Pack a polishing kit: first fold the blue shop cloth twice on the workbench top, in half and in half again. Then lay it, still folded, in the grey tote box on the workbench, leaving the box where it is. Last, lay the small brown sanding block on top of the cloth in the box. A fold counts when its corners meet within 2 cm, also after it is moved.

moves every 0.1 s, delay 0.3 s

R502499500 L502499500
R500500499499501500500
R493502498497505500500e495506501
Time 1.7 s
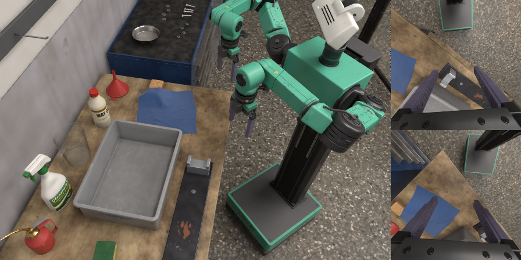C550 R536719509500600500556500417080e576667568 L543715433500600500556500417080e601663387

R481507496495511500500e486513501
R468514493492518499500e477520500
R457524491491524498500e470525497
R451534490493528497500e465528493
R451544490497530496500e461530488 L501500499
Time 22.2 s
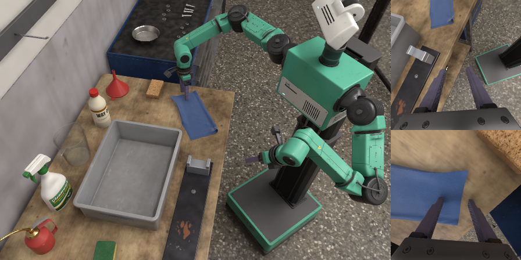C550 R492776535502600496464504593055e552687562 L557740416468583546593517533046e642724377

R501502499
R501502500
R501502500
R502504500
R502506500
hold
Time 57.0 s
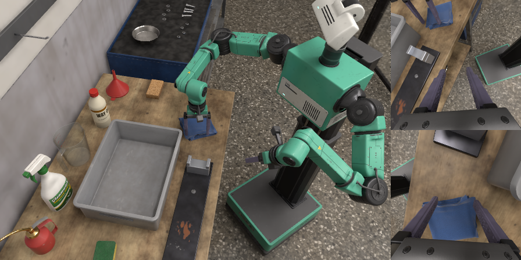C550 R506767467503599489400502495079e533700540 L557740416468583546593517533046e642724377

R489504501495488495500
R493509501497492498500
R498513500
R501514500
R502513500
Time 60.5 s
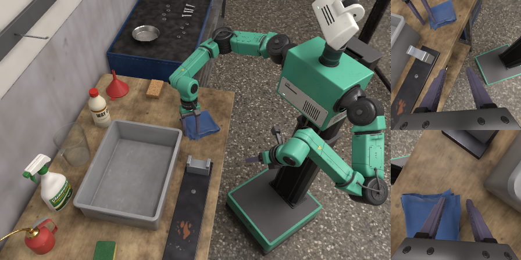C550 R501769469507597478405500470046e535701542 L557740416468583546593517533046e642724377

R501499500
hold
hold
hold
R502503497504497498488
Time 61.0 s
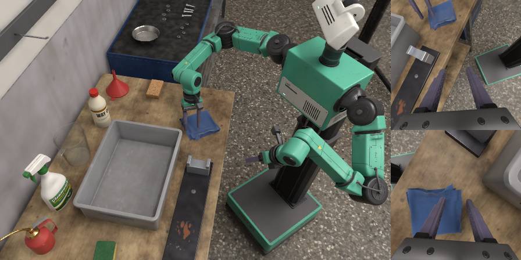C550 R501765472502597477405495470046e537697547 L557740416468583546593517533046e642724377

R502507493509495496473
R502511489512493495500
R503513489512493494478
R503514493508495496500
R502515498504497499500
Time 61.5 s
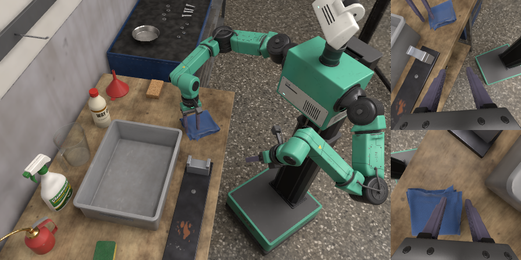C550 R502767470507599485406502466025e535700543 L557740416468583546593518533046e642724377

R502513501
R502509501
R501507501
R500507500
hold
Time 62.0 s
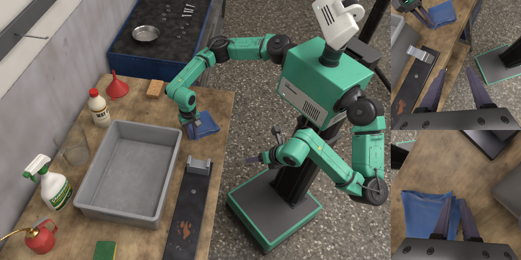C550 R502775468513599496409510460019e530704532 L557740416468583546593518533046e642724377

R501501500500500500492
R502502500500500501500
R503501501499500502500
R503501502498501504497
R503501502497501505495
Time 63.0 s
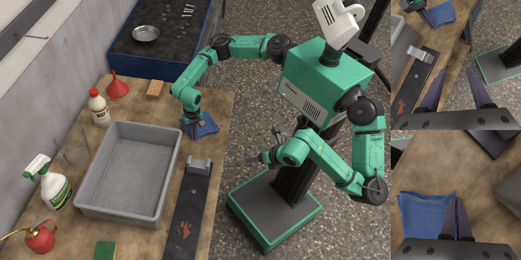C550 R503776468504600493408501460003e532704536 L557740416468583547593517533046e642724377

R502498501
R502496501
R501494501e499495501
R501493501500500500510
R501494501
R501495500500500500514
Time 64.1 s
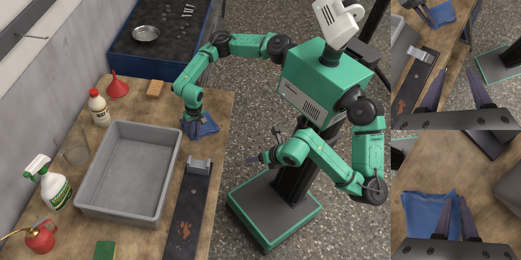C550 R504773469503600492408500460017e532702538 L557740416468583546593518533046e642724377

R501489511495500498500
R501494507496500499500
hold
R501499500
hold
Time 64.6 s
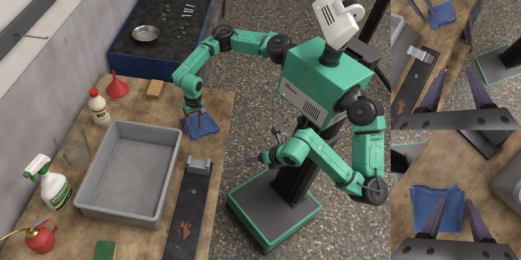C550 R504766472505599486408499460044e535698544 L557740416468583546593518533046e642724377

R503500500500500500506
R511502500500498499500
R520504499501496498513
R528506497501494498500
R531507496501493498500
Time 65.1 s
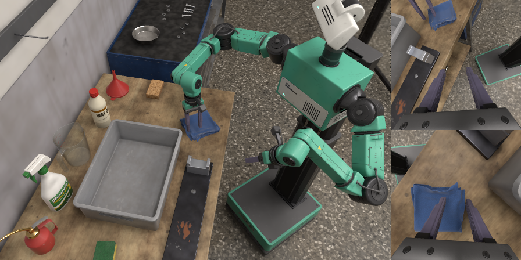C550 R504765473506599484408499460044e536698545 L557740416468583546593517533046e642724377

R525510497501494499500
R516512498501496499500
R508513500
R503511501500500499503
R501509500
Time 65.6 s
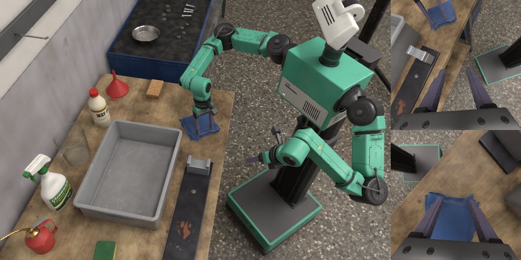C550 R516769471510599486413502451057e536699546 L557740416468583546593517533046e642724377

R501508500
R501508500500500501497
R501507500
hold
R502503501
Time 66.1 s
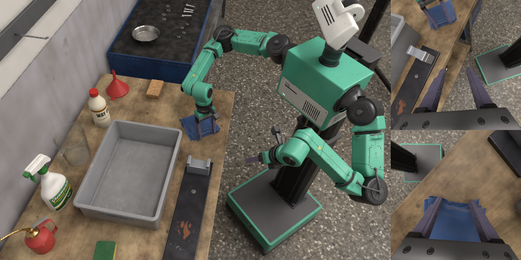C550 R518775471512598487413504450060e536700545 L557740416468583546593517533046e642724377

hold
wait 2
R501503501500500499503
R501503501500500500506
R502503501
R503503502500500499505
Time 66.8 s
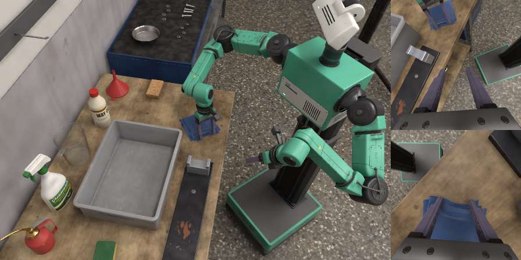C550 R518776471510599486413502450057e536701545 L557740416468583546593518533046e642724377

R503503502500500499500
R503503502500500500505
R504503503
R504503503500500499505
R504503503
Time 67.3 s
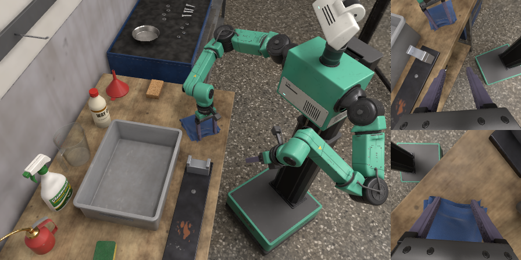C550 R519776471510599486413501451067e537700546 L558740416468583546593518533046e642724377

R504503503501500500505
R504503503
R504503503
hold
hold
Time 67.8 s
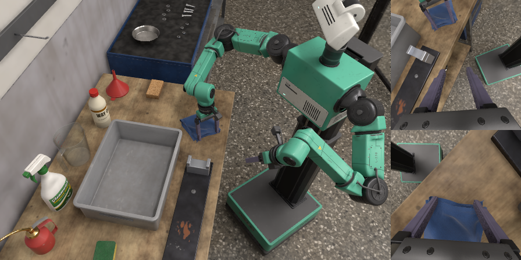C550 R520776472509599485413501451080e537700547 L557740416468583546593518533046e642724377

hold
R502500501
R501496501
R501490500
R501483501
R501480503
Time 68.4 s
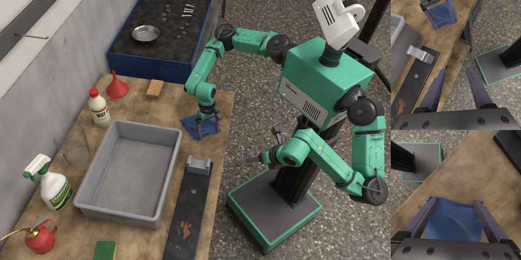C550 R520776472509599486413501451080e537700547 L557740416468583546593518533046e642724377

R500481505
R500488504
hold
hold
hold
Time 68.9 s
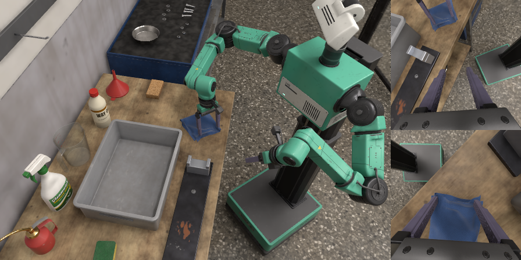C550 R520768474509599486413501451080e538697549 L557740416468583546593518533046e642724377

R499500499500506500497
R497500497501514501490
R495500495502523502500
R492500494503530502492
R491500493503534502500
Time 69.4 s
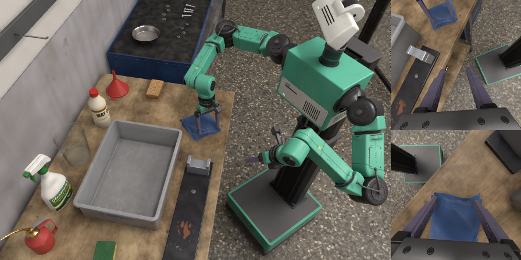C550 R519768473509599486410502456078e538697549 L557740416468583546593517533046e642724377

R490500492503535503492
R490500492503536503500
R490500493503537503493
R490500493503537503500e490502482
R491500492503536503493e490503480
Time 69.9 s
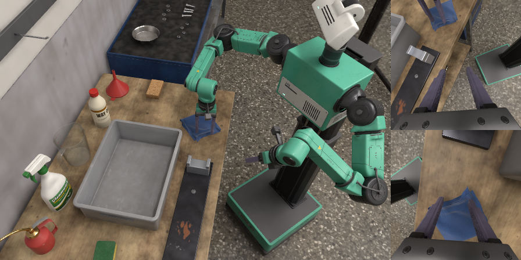C550 R514768470497599490401499512054e536699545 L557740416468583546593517533046e642724377

R491500493503534503500
R492502494503531502500
R495507496502522502500
R498512498501512501500
R500509500500505501500
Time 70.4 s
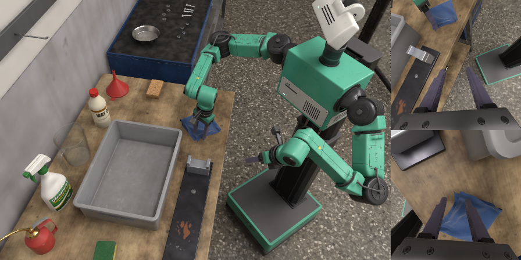C550 R509769466489599500428492569040e532701536 L557740416468583546593518533046e642724377

hold
R501499500500500500500
hold
hold
hold
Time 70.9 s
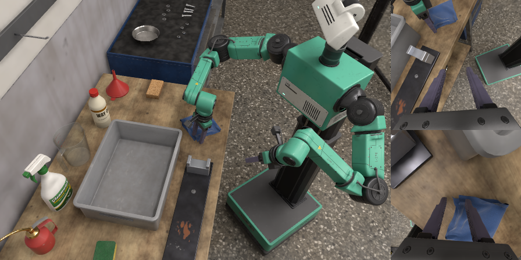C550 R507773465488599504441490580040e531704532 L557740416468583546593518533046e642724377

hold
R499504500499506500500
R498508499499511500500
R499510499499509500500
R500509500499505500500
R501506501
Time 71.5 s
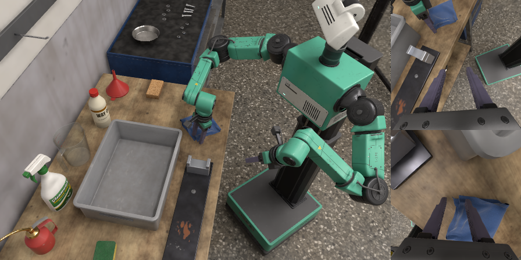C550 R507773464489599504444491582040e530704532 L557740416468583546593518533046e642724377

R501502501500500500493
R501501502501500500500
R500501503502500500488
R499501503502500501500
R499501503502500502490
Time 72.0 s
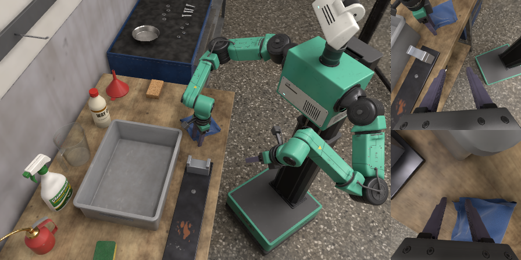C550 R507777464489599503451492587040e531705531 L557740416468583546593518533046e642724377

R498501504502500502490
R499501504502500501500
R499501504
R499501504
hold
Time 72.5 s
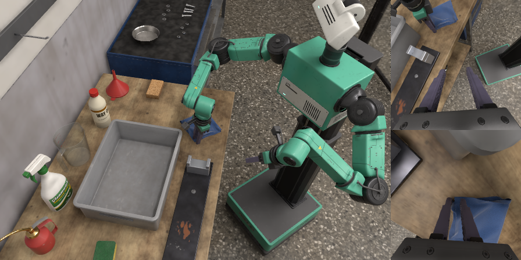C550 R506777465487599507452488587018e530705530 L558740416468583546593518533046e642724377

hold
hold
R499501503500499500494
R498501505499499499500
R498501505498500499500
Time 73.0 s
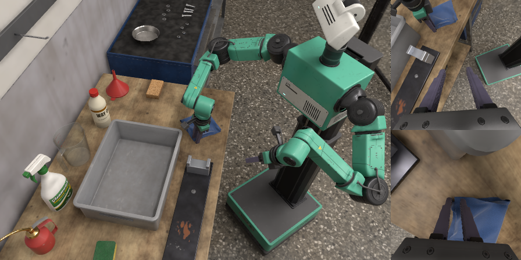C550 R505777466487599508452487587018e530705530 L558740416468583546593518533046e642724377

R499501504498500499497
hold
hold
R501501501500500500503
hold
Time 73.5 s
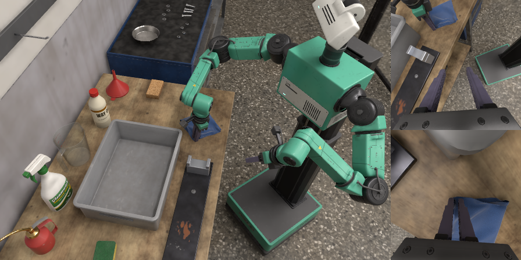C550 R505777467488599505451490587009e531705532 L557740416468583546593518533046e642724377

hold
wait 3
R500499502
R500498502
R500498501
R501498500499500500508
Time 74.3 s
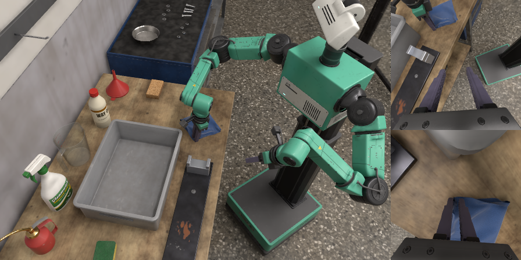C550 R505777467489599505452490587012e531705533 L557740416468583546593518533046e642724377

R502498499
R503498498500500500517
R503497496
R503495496499500499509
R504491498
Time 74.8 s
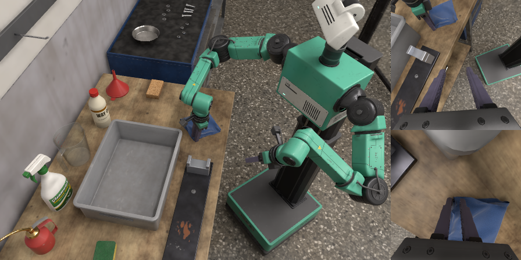C550 R505776467489599505452490587028e531704533 L557740416468583546593517533046e642724377

R505489500498500499504
R505489501498499499500
R505491501498499499500
R503495501
hold
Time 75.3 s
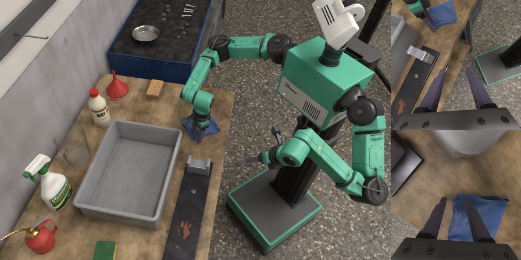C550 R506772466490599503451493587042e531704533 L557740416468583546593517533046e642724377

hold
R496498507500504498491
R489497515500508497474
R482497523501512496500
R478497529501513496500
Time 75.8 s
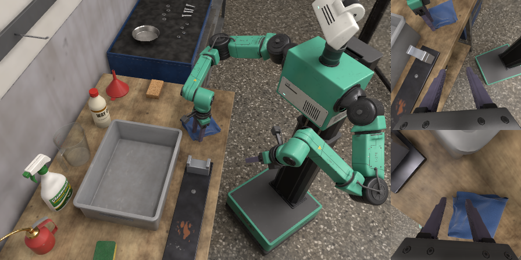C550 R507771466491600501451494587042e531703535 L557740416468583546593517533046e642724377

R476500531501509497500
R476503530501504499500
R481503524500502500500
R487502517
R494501509
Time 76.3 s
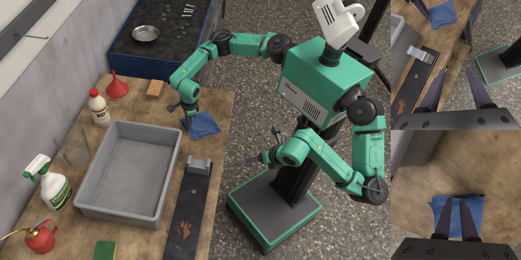C550 R496770480498600504467496594016e533701539 L557740416468583546593518533046e642724377

hold
R501499500
hold
hold
hold
R501503500
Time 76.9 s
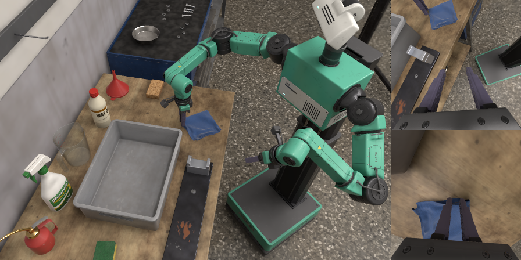C550 R490771486498600504468496595016e534700541 L557740416468583546593517533046e642724377

R501507500
R501509500
R501509500
R501508500
R501507500
R501504500
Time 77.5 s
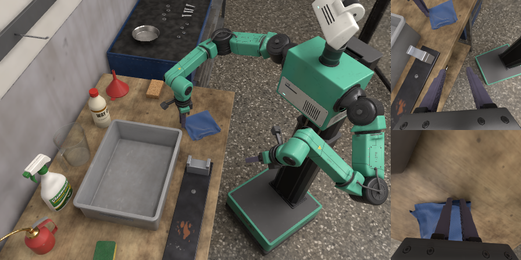C550 R490775486498600504468496595016e534701541 L557740416468583546593517533046e642724377

hold
hold
hold
R501501500501500500500
R501501500502500500504
R501501501
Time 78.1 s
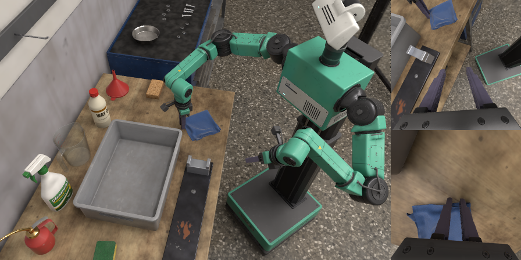C550 R490777486498600504468496595016e534702540 L557740416468583546593518533046e642724377

R501501503499500500506
R500501504
R500501505
hold
hold
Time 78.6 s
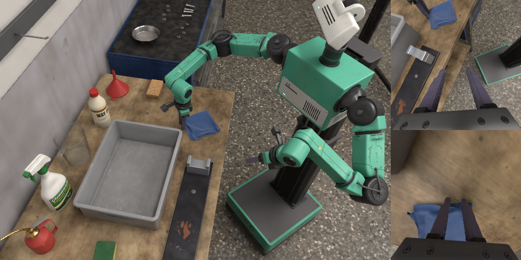C550 R490777486498600505468495595024e534702540 L557740416468583547593517533046e642724377

hold
R501499501501500500500
R501498501502499501500
R501498500501497501500
R502498500500494502500
R503498501500493503500
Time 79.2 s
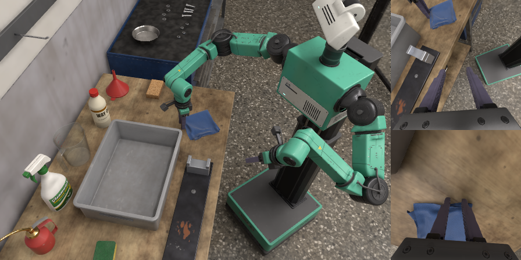C550 R490777487498600505468495595025e534702540 L557740416468583546593518533046e642724377

R503499501500494503500
R502499501500496502500
hold
R500501500501500500500
R500502500
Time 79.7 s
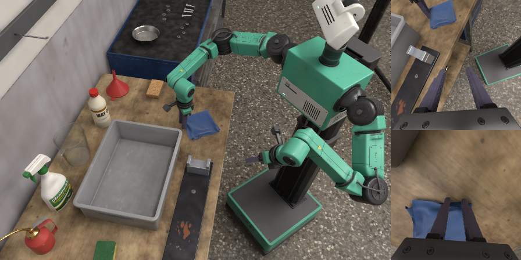C550 R490777487494600506460492591025e534701542 L557740416468583546593518533046e642724377

R501501500
hold
hold
R501503501498500499500
R501505501497500499500
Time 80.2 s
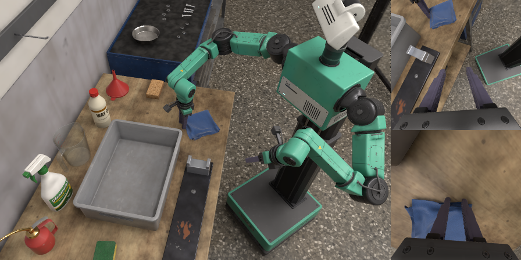C550 R490777487493600506459491591024e534701541 L558740416468583546593518533046e642724377

R501505501498500499500
hold
hold
R501505501500500500505
R500505502
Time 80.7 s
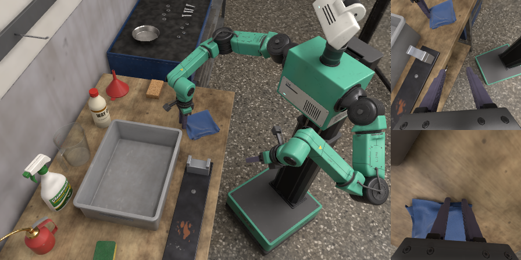C550 R490777487494600503459495591024e535701542 L558740416468583546593518533046e642724377

R500505503
hold
hold
hold
R500505503500500500500
hold
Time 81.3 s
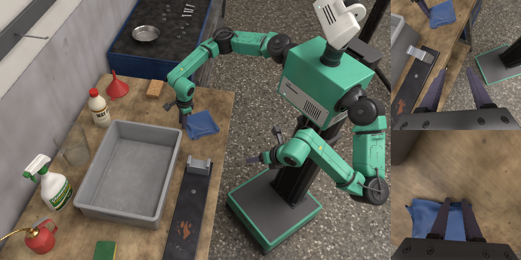C550 R490777487494600502459496591025e535701542 L558740416468583547593518533046e642724377

hold
R500504503500500500505
R499504504500500499509
R499504504
R500504504
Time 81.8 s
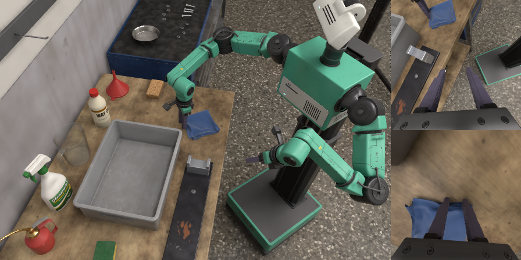C550 R490777487494600502459496591029e535701543 L558740416468583546593518533046e642724377

hold
hold
hold
R500501502
R500498501
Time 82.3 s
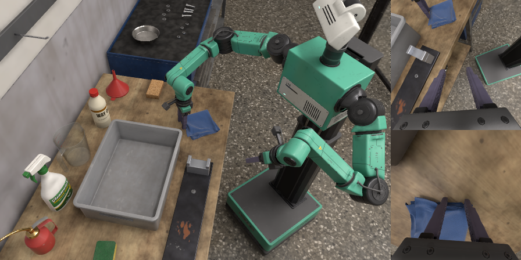C550 R490777488495600502459497591037e535701543 L558740416468583547593518533046e642724377

R499494500
R500489498500500501490
R502485492499500501490
R505484485498499501490
R508490476497499503481
R510497470496499504473
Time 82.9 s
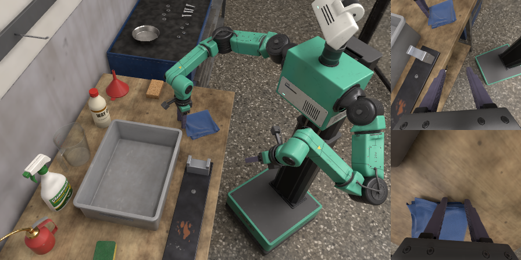C550 R489775488495600502459496591038e535700543 L557740416468583546593517533046e642724377

R510501471496499504500
R509501477497499503500
R506500488
hold
hold
